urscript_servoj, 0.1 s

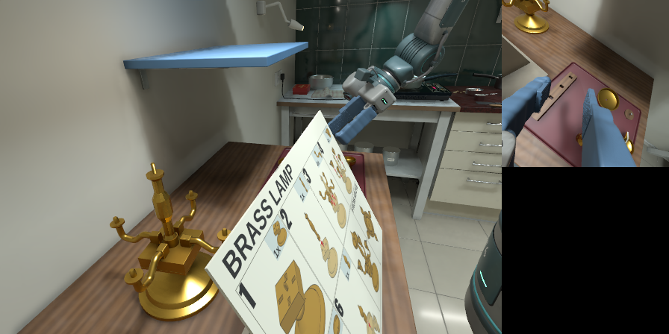R joints 36 27 129 87 43 28, 515 -138 172, 61 40 -69, 60 -80 6, 56. Torso joints 253. Base. Camera 300 524 412, 53 -72 -45, -82 -57 -5
servoj([0.6199, 0.4787, 2.2507, 1.5174, 0.7511, 0.4974])
rq_move(96)
set_torso([0.253])
set_base([0.000, 0.000, 0.0000])

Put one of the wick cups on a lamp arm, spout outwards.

servoj([0.6654, 0.6197, 2.1953, 1.6650, 0.7670, 0.3892])
